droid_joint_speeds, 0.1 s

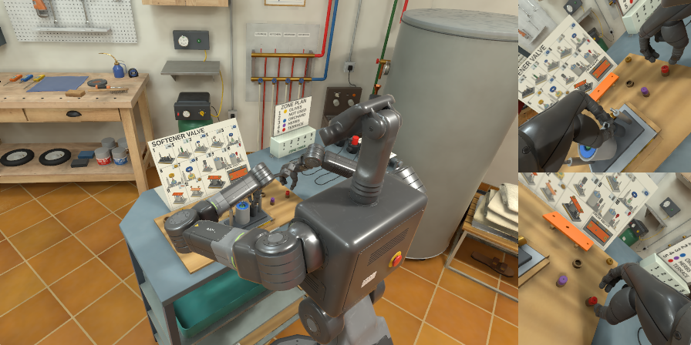R joints 36 47 -38 112 36 -78 40, 490 -249 80, 0 0 -100, 100 4 0, 30, tips 15 24 124, 23 69 125, 7 70 125, -10 40 66, -21 39 60. L joints 69 17 -79 105 36 -84 69, 460 -41 110, 1 -2 -100, -97 26 -1, 5, tips 15 -33 124, 24 -50 126, 6 -56 125, -10 -42 56, -22 -42 51. Torso joints 346. Base. Camera -308 538 908, 65 -51 -57, -60 -80 3

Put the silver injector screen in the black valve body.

[0.00, 0.00, 0.00, 0.00, 0.00, 0.00, 0.00, 0.68, 0.000, 0.000, 0.000, 0.000, 0.000, 0.000, 0.000, 0.000, 0.000, 0.000, 0.000, 0.000, 0.000, 0.000, 0.000, -0.06, 0.00, -0.03, -0.03, -0.06, 0.05, 0.00, 1.00, 0.000, 0.000, 0.000, 0.000, 0.000, 0.000, 0.000, 0.000, 0.000, 0.000, 0.000, 0.000, 0.000, 0.000, 0.000, 0.000, 0.000, 0.000, 0.00]
